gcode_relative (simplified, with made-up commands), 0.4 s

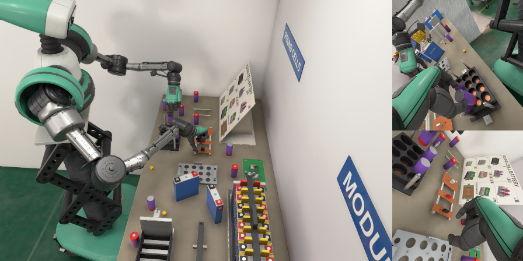R 526 -138 900, 24 -13 -96, 50 86 1, 24, tips 15 20 124, 15 74 126, 7 44 74, -10 40 66, -21 39 59. L 432 91 930, 0 -1 -100, 26 97 0, 15, tips 17 -24 124, 16 -63 125, 7 -46 63, -10 -43 56, -22 -42 51. Base. Camera 322 -1040 1785, 16 74 -65, 98 -20 1

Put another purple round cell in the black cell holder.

T1 G91 G1 X0.0 Y0.0 Z0.0 A0.0 B0.0 C0.0 S23.8
T2 G91 G1 X-0.1 Y-0.2 Z-37.2 A0.0 B0.0 C0.0 S0.0
